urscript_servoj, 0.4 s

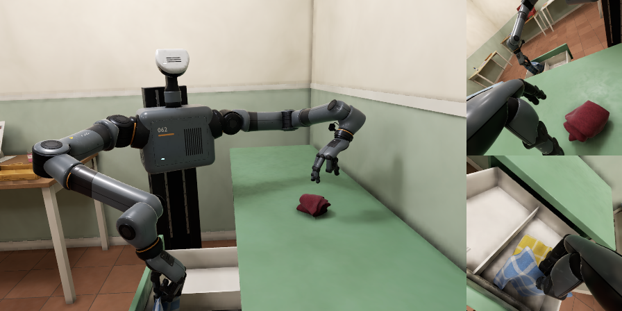R joints 68 61 -81 96 93 -53 -22, 579 -185 787, -12 -27 -96, 36 89 -29, 0, tips 16 33 123, 24 49 124, 6 48 124, -14 43 56. L joints -1 85 15 99 122 -93 -70, 440 445 964, 0 1 -100, -14 99 1, 92, tips 17 8 124, 29 -101 125, 6 -101 125, -13 -40 67. Torso joints 589. Base. Camera 1283 -276 1338, -89 38 -26, 40 92 -4
servoj([1.1874, 1.0699, -1.4159, 1.6789, 1.6271, -0.9287, -0.3906]) # right
rq_move(255) # right
set_thumb([0.016, 0.033, 0.123]) # right
set_index([0.024, 0.049, 0.124]) # right
set_middle([0.006, 0.048, 0.124]) # right
set_ring([-0.014, 0.043, 0.056]) # right
servoj([-0.0255, 1.4804, 0.2582, 1.7211, 2.1265, -1.6162, -1.2159]) # left
rq_move(11) # left
set_thumb([0.017, 0.008, 0.124]) # left
set_index([0.029, -0.101, 0.125]) # left
set_middle([0.006, -0.101, 0.125]) # left
set_ring([-0.013, -0.040, 0.067]) # left
set_torso([0.589])
set_base([0.000, 0.000, 0.0000])

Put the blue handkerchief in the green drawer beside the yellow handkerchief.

servoj([1.2190, 0.8024, -1.4920, 1.4480, 1.5614, -0.9327, -0.3259]) # right
set_thumb([0.018, 0.045, 0.119]) # right
set_index([0.023, 0.041, 0.121]) # right
set_middle([0.006, 0.042, 0.121]) # right
set_ring([-0.013, 0.042, 0.057]) # right
servoj([-0.0229, 1.4808, 0.2553, 1.7187, 2.1261, -1.6179, -1.2158]) # left
rq_move(10) # left
set_thumb([0.017, 0.007, 0.124]) # left
set_index([0.028, -0.101, 0.125]) # left
